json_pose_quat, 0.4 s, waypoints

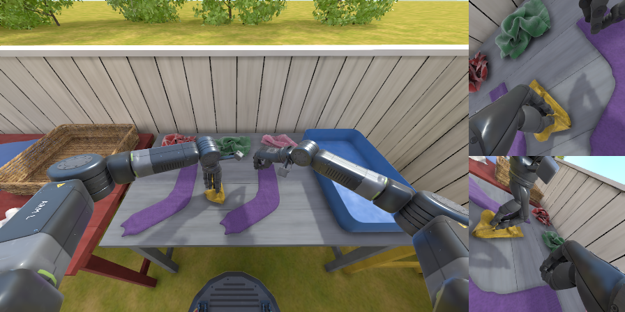R 538 -104 867, 15 19 -97, 60 76 24, 0, tips 14 43 123, 22 51 126, 4 50 125, -13 51 122, -27 53 110. L 457 70 822, -47 -2 -88, -88 -4 47, 0, tips 15 -37 125, 21 -52 126, 4 -51 126, -13 -47 122, -28 -49 109. Base. Head 0 43. Camera 96 -1 1385, 70 0 -71, 0 -100 0
{"right": {"position": [0.538, -0.104, 0.867], "rotation": [0.039, 0.326, 0.937, 0.116], "gripper": 0.000, "thumb": [0.014, 0.043, 0.123], "index": [0.022, 0.051, 0.126], "middle": [0.004, 0.050, 0.125], "ring": [-0.013, 0.051, 0.122], "little": [-0.027, 0.053, 0.110]}, "left": {"position": [0.457, 0.070, 0.822], "rotation": [0.175, 0.702, -0.670, -0.169], "gripper": 0.000, "thumb": [0.015, -0.037, 0.125], "index": [0.021, -0.052, 0.126], "middle": [0.004, -0.051, 0.126], "ring": [-0.013, -0.047, 0.122], "little": [-0.028, -0.049, 0.109]}, "base": [0.000, 0.000, 0.000], "head": [-0.001, 0.751]}

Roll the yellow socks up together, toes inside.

{"right": {"thumb": [0.015, 0.044, 0.122], "index": [0.022, 0.049, 0.125]}, "left": {"position": [0.440, 0.070, 0.819], "rotation": [0.186, 0.697, -0.668, -0.179], "thumb": [0.020, -0.077, 0.105], "index": [0.019, -0.029, 0.115], "middle": [0.005, -0.041, 0.120]}}
